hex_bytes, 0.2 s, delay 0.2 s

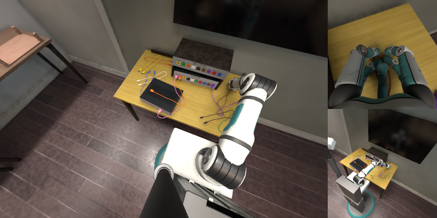R 675 853 652, 50 70 51, 2 58 -82, 19, tips 0 -22 146, 21 -7 147, 9 5 142, 12 -17 93, -12 2 142. Base. Camera 1637, 0 91 42, 100 0 0

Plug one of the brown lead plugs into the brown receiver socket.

7FD82A82A800800800E71800800800800800800800800800800800800800800800800800800
